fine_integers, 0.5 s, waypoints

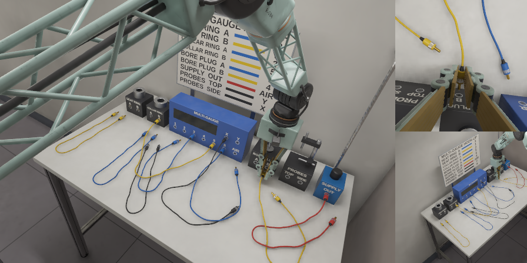R 924 -298 57, -2 0 -100, 0 100 0, 13. Base. Camera 193 -384 754, 70 37 -62, 52 -85 8
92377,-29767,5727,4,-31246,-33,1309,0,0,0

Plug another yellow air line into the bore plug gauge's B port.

93054,-29684,5285,17,-31396,10,1,-10,-1,-1
